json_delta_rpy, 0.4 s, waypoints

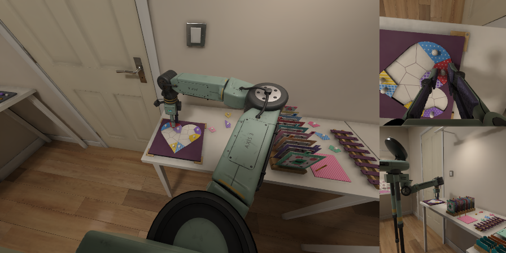R 700 185 32, 0 0 -100, 100 8 0, 22. Base. Head 10 48. Camera 234 14 538, 66 12 -74, 17 -98 0

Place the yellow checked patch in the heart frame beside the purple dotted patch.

{"arm": {"position": {"x": 0.7, "y": -0.6, "z": 43.6}}, "base": {"forward": -0.1, "left": 0.1, "turn_left": 0.0}}
